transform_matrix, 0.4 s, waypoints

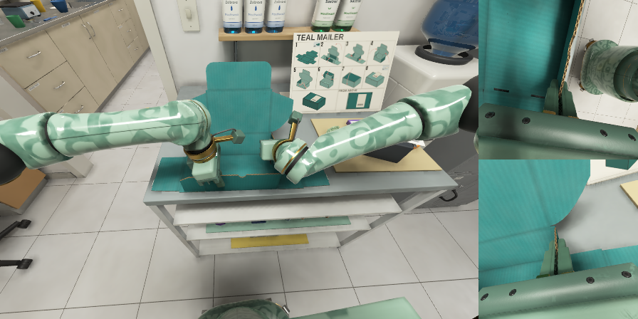R 567 -173 71, 83 -7 -56, -9 -100 0, 2. L 457 5 52, -3 -22 -98, -99 10 1, 3. Base. Head -8 50. Camera 192 -11 455, 64 -9 -77, -14 -99 0
right matrix: 0.553 -0.091 0.828 0.567 -0.053 -0.996 -0.074 -0.173 0.831 -0.003 -0.556 0.071; gripper: 0.002
left matrix: -0.094 -0.995 -0.034 0.457 -0.971 0.099 -0.219 0.005 0.221 0.013 -0.975 0.052; gripper: 0.003
base: 0.000 0.000 0.000
head: -0.139 0.871

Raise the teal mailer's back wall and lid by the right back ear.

right matrix: 0.596 -0.084 0.798 0.552 -0.052 -0.996 -0.066 -0.171 0.801 -0.002 -0.599 0.059; gripper: 0.004
left matrix: -0.092 -0.995 -0.037 0.457 -0.971 0.098 -0.216 0.005 0.219 0.016 -0.976 0.048; gripper: 0.000
head: -0.138 0.871
